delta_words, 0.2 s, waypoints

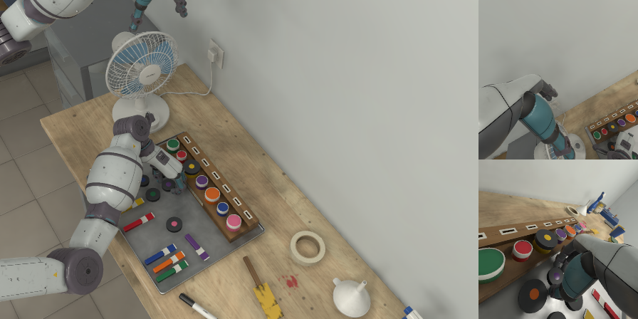R -78 1346 907, 0 100 0, 89 0 -46, 40, tips 21 26 154, 34 87 155, 9 86 155. L -116 790 1044, 0 100 0, -80 0 -60, 119, tips 21 14 152, 30 -130 154, 6 -130 154. Base. Camera 1371, 9 79 60, 99 -12 0

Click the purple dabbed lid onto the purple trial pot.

R down 3 tipaway 0 close 15t500507499i499495499m500497499 L right 0 B500500500
